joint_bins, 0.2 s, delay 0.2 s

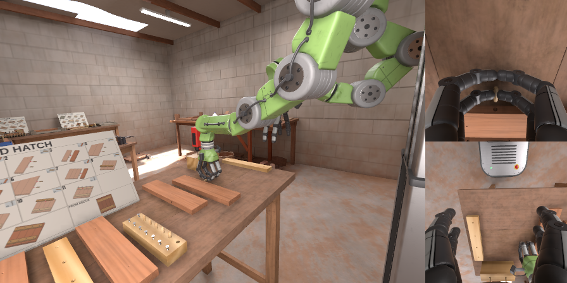R joints -28 -62 92 86 111 158 49, 308 -80 206, 0 0 -100, 0 100 0, 126, tips 18 -74 147, 18 74 147, -18 74 147, -18 -74 147. L joints -16 20 29 35 148 102 164, 572 58 4, 0 0 -100, -100 1 0, 0, tips 18 8 130, 18 -6 130, -18 -9 131, -18 9 131. Torso joints 794. Base. Camera -6 672 364, 65 -73 -21, -75 -65 -6

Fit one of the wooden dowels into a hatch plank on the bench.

128 128 128 128 128 128 128 255 128 128 128 128 128 128 128 128 128 128 128 128 130 127 128 128 128 128 126 0 128 128 128 128 128 128 128 128 128 128 128 128 128 128 128 128
